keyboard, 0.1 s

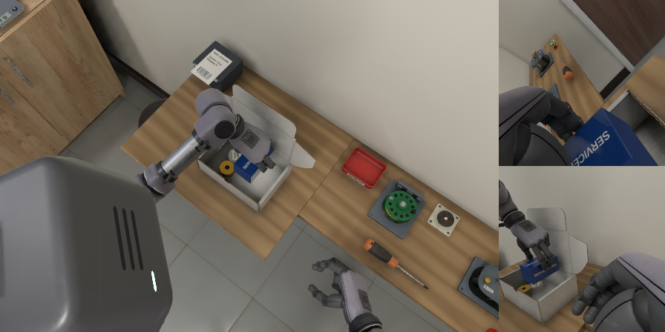R 163 920 85, -60 74 31, 31 -14 94, 30, tips 15 24 124, 22 69 125, 5 69 125, -11 40 66, -27 38 60. L 25 993 405, 12 98 16, -79 0 61, 55, tips 15 -11 124, 24 -81 125, 5 -81 125, -12 -42 56, -28 -40 51. Base. Camera 1132, 1 93 36, 100 -1 0

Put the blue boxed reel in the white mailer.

R> x1 L> a1 f11 x15
